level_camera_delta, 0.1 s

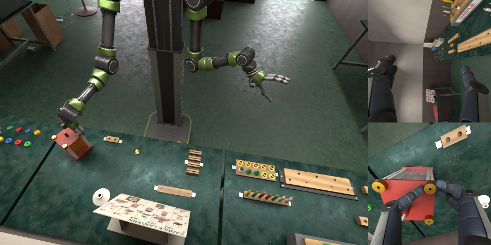R -616 988 618, 2 100 0, 89 -1 -46, 25, tips 0 -21 144, 12 21 146, -12 21 146. L 486 664 679, 78 14 -61, -11 99 9, 126, tips 0 75 145, 12 -74 147, -12 -74 147. Base. Camera 1176, 2 81 58, 100 -3 0

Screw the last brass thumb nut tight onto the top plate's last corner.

R499501500499426502502t500499500i500501500m500500500 L500500500500500500500 B500500500
